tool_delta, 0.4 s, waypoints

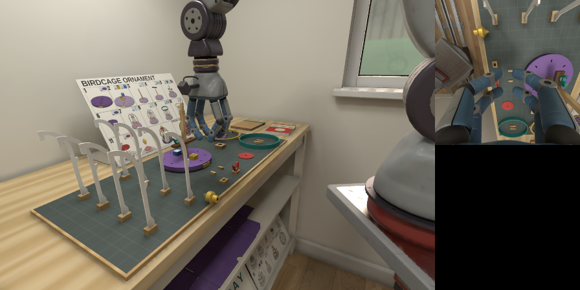R -24 169 580, 1 100 2, -83 0 56, 16, tips 19 -16 147, 18 16 147, -18 17 146, -18 -16 146. Base. Camera 1105, -1 33 95, 100 2 0

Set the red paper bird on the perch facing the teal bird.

R459457564500498499500t500500500i500500500m500501500r500500500 B500500500
